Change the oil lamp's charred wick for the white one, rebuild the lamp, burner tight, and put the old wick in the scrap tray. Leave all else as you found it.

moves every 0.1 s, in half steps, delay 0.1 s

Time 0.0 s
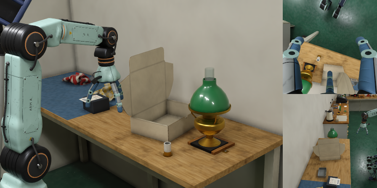C518 R464628614500600500449500586142t500418647i571541647m429541647e412553545

hold
R500496500
R500486500e498486499
R500472500e498470499
R502460501e497460501
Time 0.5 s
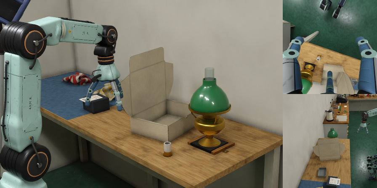C518 R464626614500600500449500586142t500418647i571541647m429541647e412552545

R502452501e498460499
R500448500e498460499
R500454500e498460499
R500460500500500500500e500460500
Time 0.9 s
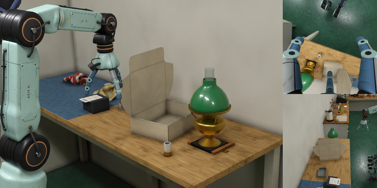C518 R464615614500600500449500586142t500418647i571541647m429541647e412543545

R502458501e500460500
R502458501e500460500
R500460500e500458500
R499460502e500456500
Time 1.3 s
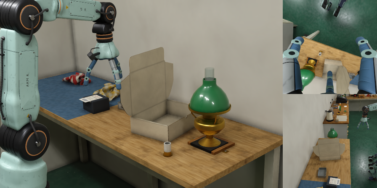C518 R464606614500600500449500586142t500418647i571541647m429541647e412534545

R499458502e500454500
R500460500e500454500
R500468500e499454502
R500478500e501454503
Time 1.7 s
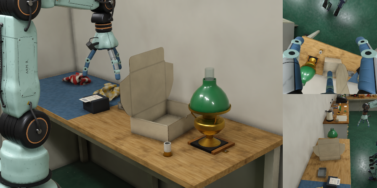C518 R464597614500600500449500586142t500418647i571541647m429541647e411525546

R500492500
hold
R495502496
hold
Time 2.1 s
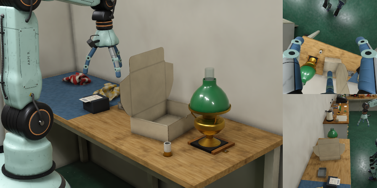C518 R464596614499600499449500586142t500418647i571541647m429541647e412519546

hold
R506480500500512500500t500503500i497498500m503498500
R509466492500528500500t500512500i490494500m510494500
R525472468500542500500i490494500m510494500
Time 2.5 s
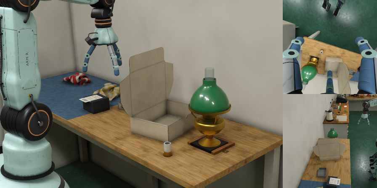C518 R465592613500600500455500589142t500421647i568539647m432539647e411519546

R546488441500554500500t500510499i491495499m509495499
R560498429500558500500t500506500i491495500m509495500
R564504422498560499500t500505500i490495500m510495500
R565508420498560499500t500505500i490494500m510494500
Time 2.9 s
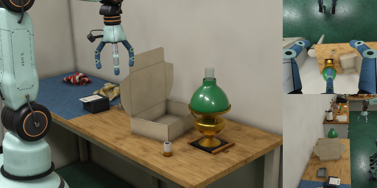C518 R475590600499600500494500600113t500434647i555532647m445532647e409519545

R565510420498560499500t500507500i490494500m510494500
R565510420498560499500t500508500i496498500m504498500
R567510418499562497500t500508500i496498500m504498500
R567508420499560497500t500508500
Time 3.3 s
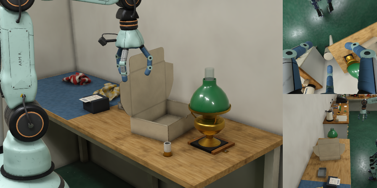C518 R489592582499600500539500592093t500443647i546527647m454527647e410519548

R565508420498560499500t500501500i494496499m506496499
R564510422498560499500t500511499i480488496m521488496
R565510420498560499500t500501500i497498500m503498500
R565508420496560499500t500501500i506504501m494504501
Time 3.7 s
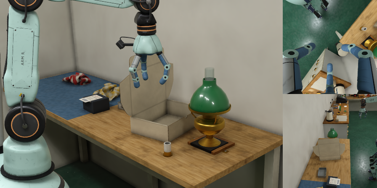C518 R503594565499600501576500565067t500452646i533519645m467519645e417520550

R566510418496562499500
R566510418499560497500
R567510420499560497500i502501500
R564508424498558499500m499500500
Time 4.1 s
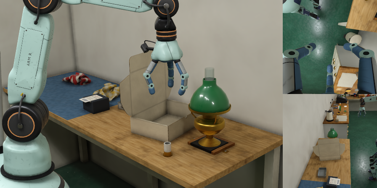C518 R517596547499600500597501524083t500450647i543525647m457525647e430522550

R558508430498554499500
R545508445499542497500
R530506463499528497500
R514502483
